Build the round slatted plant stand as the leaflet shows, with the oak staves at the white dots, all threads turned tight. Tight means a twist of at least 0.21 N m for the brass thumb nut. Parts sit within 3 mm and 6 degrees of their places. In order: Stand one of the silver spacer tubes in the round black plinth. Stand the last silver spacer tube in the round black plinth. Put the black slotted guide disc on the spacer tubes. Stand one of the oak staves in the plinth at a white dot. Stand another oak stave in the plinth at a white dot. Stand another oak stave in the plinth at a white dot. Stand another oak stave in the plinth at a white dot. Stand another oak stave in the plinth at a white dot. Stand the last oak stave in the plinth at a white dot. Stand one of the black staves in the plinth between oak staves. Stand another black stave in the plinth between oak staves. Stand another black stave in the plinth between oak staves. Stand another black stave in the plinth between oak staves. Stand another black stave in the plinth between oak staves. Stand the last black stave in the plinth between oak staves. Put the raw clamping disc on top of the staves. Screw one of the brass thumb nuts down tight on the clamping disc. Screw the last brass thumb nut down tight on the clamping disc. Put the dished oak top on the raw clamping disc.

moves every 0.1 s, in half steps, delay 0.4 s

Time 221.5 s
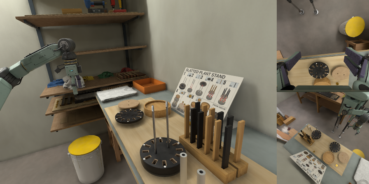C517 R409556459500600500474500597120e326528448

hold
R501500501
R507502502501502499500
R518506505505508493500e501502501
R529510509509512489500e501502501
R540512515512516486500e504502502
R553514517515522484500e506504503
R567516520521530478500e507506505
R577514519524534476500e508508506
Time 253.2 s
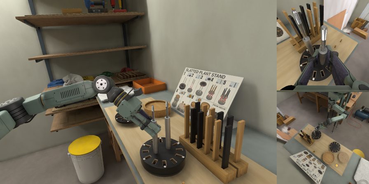C517 R507575374570564469460499408019e375552388

hold
hold
hold
hold
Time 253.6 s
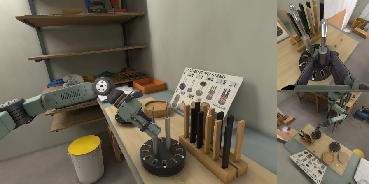C517 R507576374570564469460499408020e375553388

hold
R483488508
R464476517500500500506
R443466530497496500500
R436468539492490500500
R433488558480478496500
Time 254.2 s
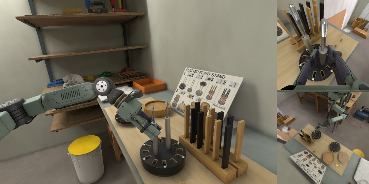C517 R507576374570564469460499408032e375553388

R440510574469464493500
R444528581461456492500
R442532585458452492500
R442532588458452492500
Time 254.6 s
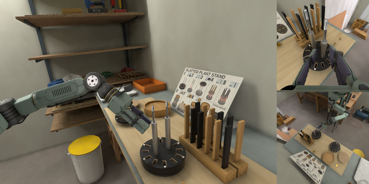C517 R497570380571563470464497407038e366552387

R440532589458452492500
R440532589457452491500
R442532588457454488500
R440532589454456485500
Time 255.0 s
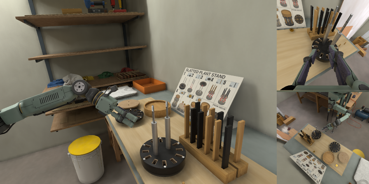C517 R485574396582552478491473404038e350561383

R439534590451460482500
R439532590450462478500
R439534590450464475500
R441532586452466476500
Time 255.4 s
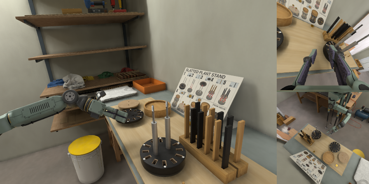C517 R472581415591542493519445419038e338569377

R441532586450468475500
R442530588452468474500
R446532584455468474500
R462538572463474480500
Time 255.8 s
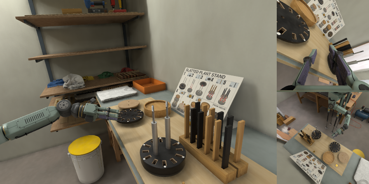C517 R460588433596527507527417451038e332582371

R483544553474480486500
R505544533485490492500
R516540515
R514524506500498500500
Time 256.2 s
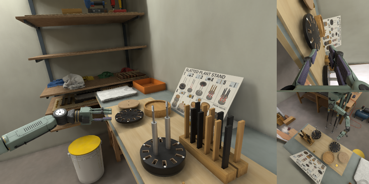C517 R448594451597514522517402489038e332592367

hold
hold
hold
hold
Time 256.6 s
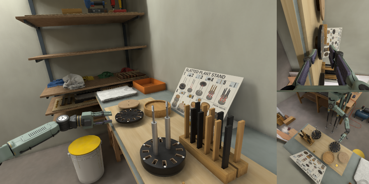C517 R447603459595510528510401503038e337598368

hold
hold
R513500502
R527500506
R535500509
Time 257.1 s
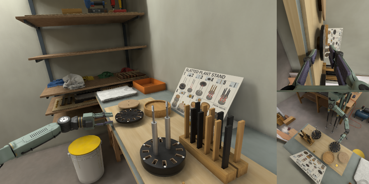C517 R448604460595510529510401503038e338598368

R535498509
R531498510
R526500508
R515500505
hold
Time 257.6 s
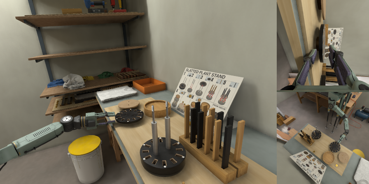C517 R452604461595510529510401503038e341598370

hold
hold
R500502500500500500462
hold
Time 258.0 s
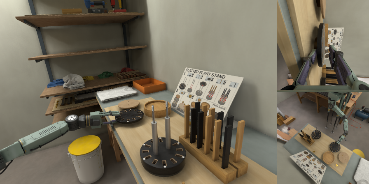C517 R457604462595510529510401503038e345597372

hold
hold
hold
hold
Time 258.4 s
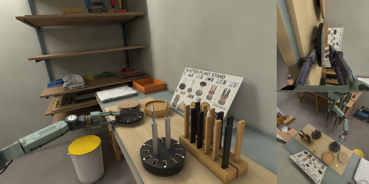C517 R457604462595510529510401503037e345597372

hold
hold
hold
hold
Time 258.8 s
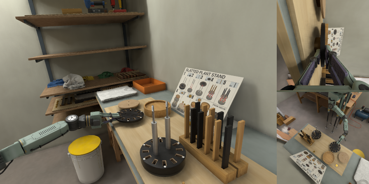C517 R457604462595510529510401503012e345597372

hold
hold
R500478500
R500456497499502501500
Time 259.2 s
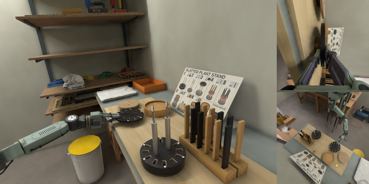C517 R457604462595510529510401503012e345597372

R500436479500508500500
R501434453500516497500
R504432427500526494500
R506432408499534496500
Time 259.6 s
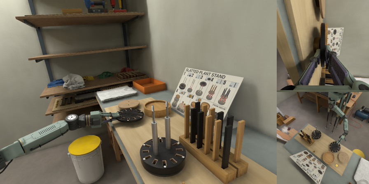C517 R458602462595511529510401503012e345596372

R505432401500536497500
R506432397500538497500e480472499
R505434398500538494500e487476501
R505432398500538494500e494480503
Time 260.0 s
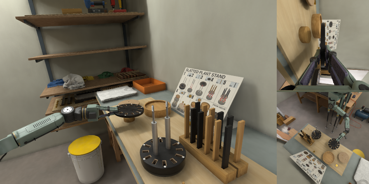C517 R458588451598510516510401502012e340590373

R504432397500536497500e498484504
R504434397500536497500e501482507
R504434397499538496500e507480510
R506434397499538496500e515482513
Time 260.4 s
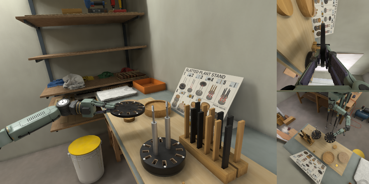C517 R459575430599509489509400500012e336584373

R509440394499538496500
R515446392499538496500
R521456389499538496500
R528464388497538497500
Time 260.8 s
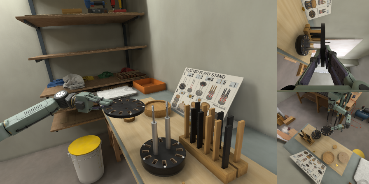C517 R459561409593508464507400498012e335579374

R532472387497538497500
R535478390497536497500
R537482389497536497500e560494524
R538482387497536497500
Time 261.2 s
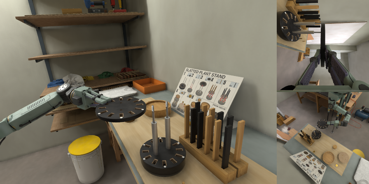C517 R463551386580506441505400496012e340576377

R537482389499536499500
R536480391499536499500
R535480393496536498500
R532484404496530498500
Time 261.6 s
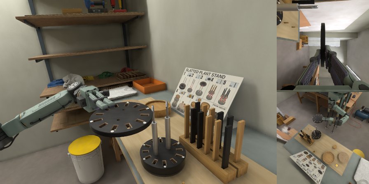C517 R471547363562505422503400496012e351575382

R524488425499524499500
R517490447499516499500
R510494475499508499500
hold
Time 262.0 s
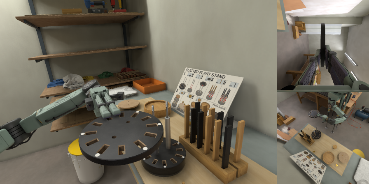C517 R478543340539504408502400497012e368573386

hold
hold
R500500500497500500500
B501502500
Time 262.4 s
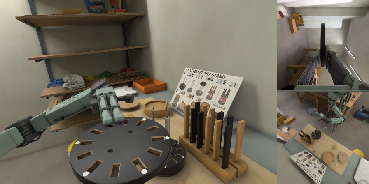C517 R481541330530503405501400497012e379572387

B504506500
B507511500
R500500503 B509515500
B511519500
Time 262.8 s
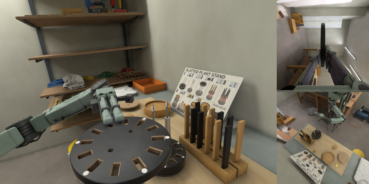C517 R481541331530503405501400497012e379573387

B514523500
B517528500
B518531499
B520534499
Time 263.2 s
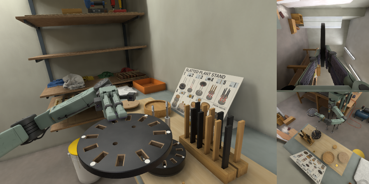C517 R483541336530503405501400497012e380573392

B522536500
B524539500
B525541500
B526543499
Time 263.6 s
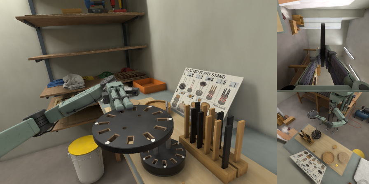C517 R486541349530503404501400497012e383573404

B527545500
B528546500
B528546500
B527546499
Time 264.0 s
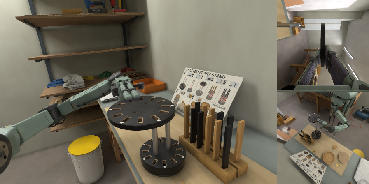C517 R491541367530503404501400497012e388573422

B527546499
B527545500
B527543500
B525541500
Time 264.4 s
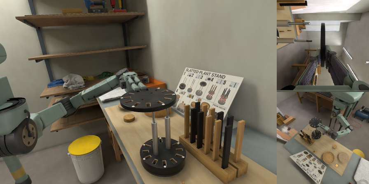C517 R497541389529503404501400497012e394573443

B524540499
B523538499
B521535500
B518531500
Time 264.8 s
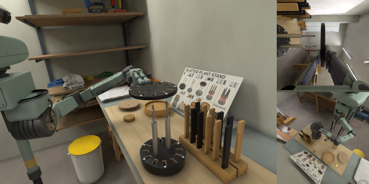C517 R503541409529503404501400497012e400573464

B517528500
B514523500
B512520500
B510516500
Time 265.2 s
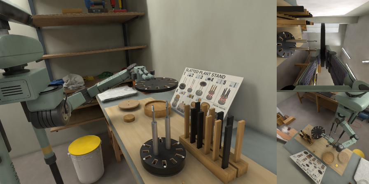C517 R508542427529503404501400497012e405573482

B507512500
B504507500
hold
hold
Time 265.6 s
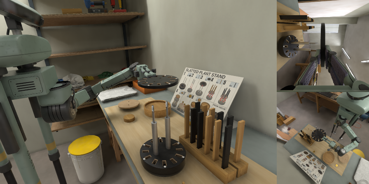C517 R511541437529503404501400497012e409573493

hold
hold
R500500497
R502502482499506499500
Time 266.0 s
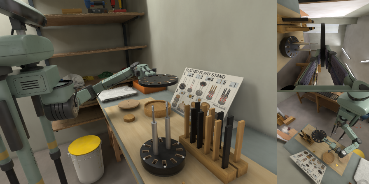C517 R512541440529503404501400497012e410573497

R505504463499514499500
R509506441497522500500
R511508423497526500500
R513512407497530500500
R513512404497532500500
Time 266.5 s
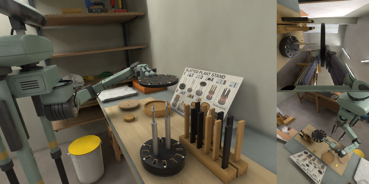C517 R512542438528503404500400497012e411573497

R513512404497532500500
R513512407497530500500e589496476
R511510414497530500500e583496473
R511508428497524500500
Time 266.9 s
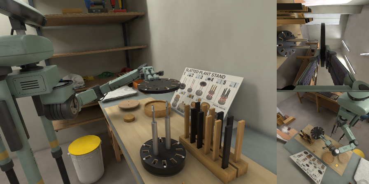C517 R514543423510502401500400498012e424574496

R507512451499516501500
R503514470499510501500
R501510489
R500502497
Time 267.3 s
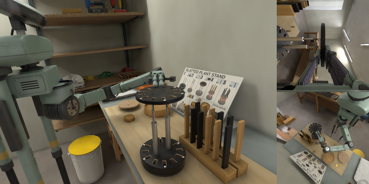C517 R517546404486501401499400500012e443574491

hold
hold
hold
hold
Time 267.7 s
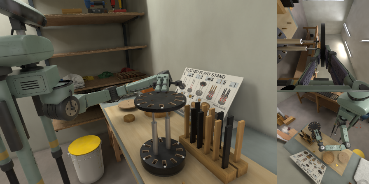C517 R518549396478500403500400500012e451575487

hold
R500500503
R500504506
R500506508
R498506507
R500506503500500500500
R500508500
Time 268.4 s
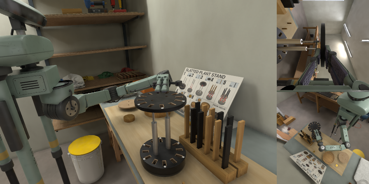C517 R518549397478500402500400500012e450575487

R500508500
R500508500
R500506500
R500504500
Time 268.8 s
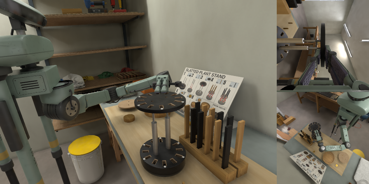C517 R518550398478500402500400500012e450576488

hold
hold
R500514500
R500532500
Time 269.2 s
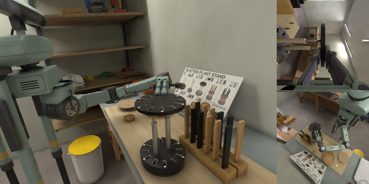C517 R518552398478501402500400499012e449576487

R500544500499500501500
R500548500
R500548500
R500540500
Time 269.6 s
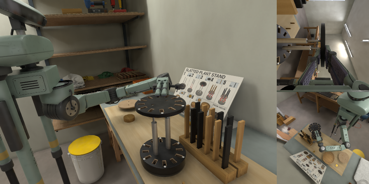C517 R518554398478501402500400499012e449577487

R500528500
R500518500
hold
hold
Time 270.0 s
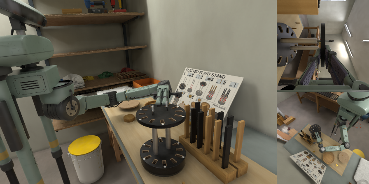C517 R518564398478500402500400500012e448583487

hold
R500500500500500500516
hold
hold
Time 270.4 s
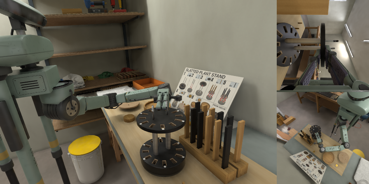C517 R518567398478500402500400500012e447585486

hold
hold
hold
hold
hold
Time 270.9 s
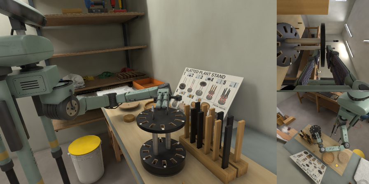C517 R518567398478500402500400500025e447585486

R503500521
R508500541500500500493
R513498553503498500500
R512496546507496499500
R511492527513492496500
R510488508520488495500
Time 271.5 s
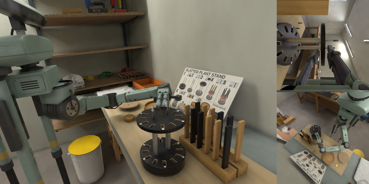C517 R518567401478500402500400500028e447585486

R510486496527484494500e488438519
R509482495530482492500e479428522
R509480495532482490500
R509480495533480492500
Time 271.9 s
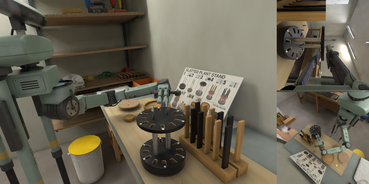C517 R521566408482507402499400493021e445581488

R512482495531480493500
R512482495531480493500
R510482496530482492500
R509480495532482490500
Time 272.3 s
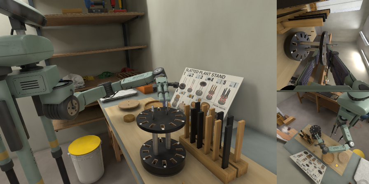C517 R523562407495529404495404471021e442568492

R510480493530480492500
R512480495531480493500
R512484495531480493500
R513488494533480492500
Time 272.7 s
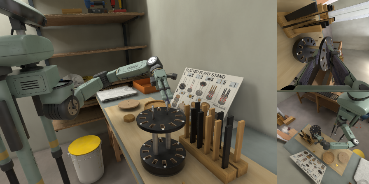C517 R525559406510549414496414450021e438551493

R515492492530482492500e493426474
R516494491531482493500e503440473
R520496490531482493500e510446472
R522498488533480492500e514446468
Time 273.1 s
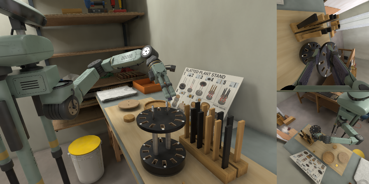C517 R527555405525567430500427431021e434533491

R519500488533480492500e517448465
R519500488533482492500e520450460
R519500488531482493500e526454457
R522502488531480493500e537466461
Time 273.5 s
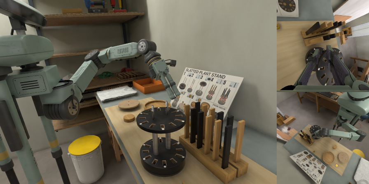C517 R531554403537579451506445417021e434519485

R520500490531480493500e550482466
R519500488533482492500e560494465
R519500488533482492500e564500461
R520500490533482492500e566502457
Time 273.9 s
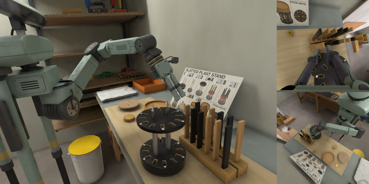C517 R535554401546585475516465408021e439509477

R520500490530482492500e562500455
R516502491526484493500e553502460
R510508493517490495500e540508472
R506516497510494499500e528512486
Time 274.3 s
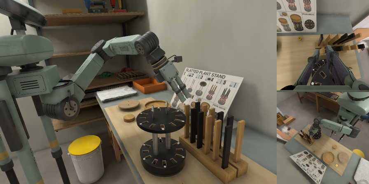C517 R539554398552585502527485405021e450507470

R501514499e514508495
R500506500e504504499
R500502500501500499500e500502500
R500500500
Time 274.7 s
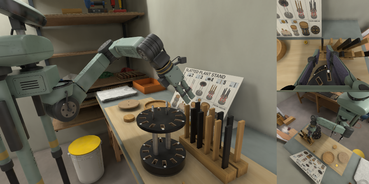C517 R542555397555581520536499407021e461508462

hold
hold
hold
R500520500499498501500e514522506
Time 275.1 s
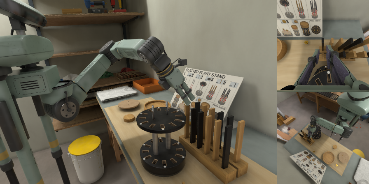C517 R543556397555581522537500407021e463509461

R499536501e528544513
R500546500e532556514
R500540500e528554513
R500526500e518538508
hold
